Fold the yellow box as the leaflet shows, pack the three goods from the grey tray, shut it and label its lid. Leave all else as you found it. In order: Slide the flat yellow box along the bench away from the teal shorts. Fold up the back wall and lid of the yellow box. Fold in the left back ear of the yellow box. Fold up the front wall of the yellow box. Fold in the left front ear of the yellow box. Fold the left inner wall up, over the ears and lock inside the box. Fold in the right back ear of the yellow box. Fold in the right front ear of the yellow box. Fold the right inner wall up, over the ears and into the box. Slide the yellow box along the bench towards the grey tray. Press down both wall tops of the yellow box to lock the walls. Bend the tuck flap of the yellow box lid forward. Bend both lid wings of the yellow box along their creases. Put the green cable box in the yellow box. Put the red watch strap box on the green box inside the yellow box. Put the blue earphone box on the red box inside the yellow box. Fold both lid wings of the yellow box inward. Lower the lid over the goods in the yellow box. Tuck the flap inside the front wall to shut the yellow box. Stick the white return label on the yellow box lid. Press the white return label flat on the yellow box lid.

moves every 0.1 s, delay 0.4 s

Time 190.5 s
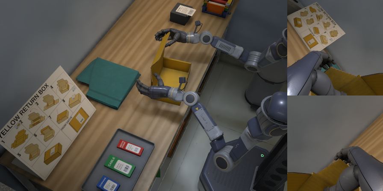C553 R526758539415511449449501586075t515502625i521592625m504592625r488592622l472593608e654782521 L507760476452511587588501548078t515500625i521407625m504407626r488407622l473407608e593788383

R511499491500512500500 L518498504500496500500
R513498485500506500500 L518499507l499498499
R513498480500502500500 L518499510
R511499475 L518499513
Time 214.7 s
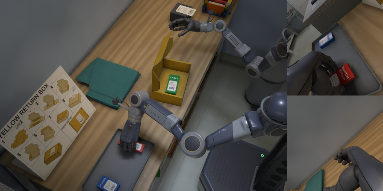C553 R546756558413518453453500588075t515502625i521592626m504591625r488592622l473590609e656786515 L484793407500600500538500592037t515483624i521431625m504431625r487433621l472435609e551744377

L527491526500513499500e500501503
L527495525500516500500
L527497524500518500500
L527496523500518500500e500500500
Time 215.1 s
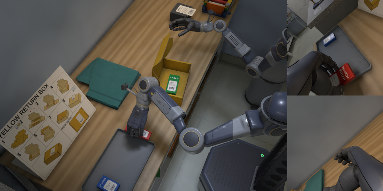C553 R546756559413518453453500588075t515502625i521592626m504591625r488592622l473590609e656786515 L493783419499600500544501590036t516483624i521431626m504431625r487434621l472437609e549741379

L527497523500518500500e498493499
L527497524501518499500e495483500
L527497524501518499500e494478502
L527497523500518500500e494476504
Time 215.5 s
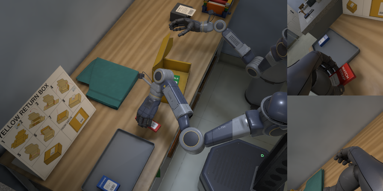C553 R546756559413518453453500588075t515502625i521592626m504591625r488592622l473590609e656786515 L505780430499600499564501577036t516483624i521431626m504431625r487434621l472437609e550742379

L527497524500518500500e494474507
L527497524500518499500e496482510
L527496523500518499500e498492510
L527497523501518500500e499496511
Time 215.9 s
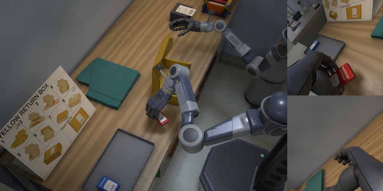C553 R546756559413518453453500588075t515502625i521592626m504591625r488592622l473590609e656785515 L517779441500600500583500556036t516483624i521431626m504431625r487434621l472437609e548736379

L527497523501518500500
L526497524500518500500
L524497526500517500500
L521498530500516500500e500498521
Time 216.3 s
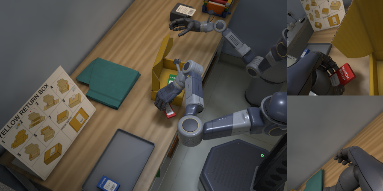C553 R546756559413518453453500588075t515502625i521592626m504591625r488592622l473590609e656785515 L529778452500600499595500531036t516483624i521431626m504431625r487434621l472437609e546728383

L515499534500514499500t500484497m501507498e501497525
L509500538500512499500e502496528
L503500543501511500500e504498531
L498500547501510501500e506500533
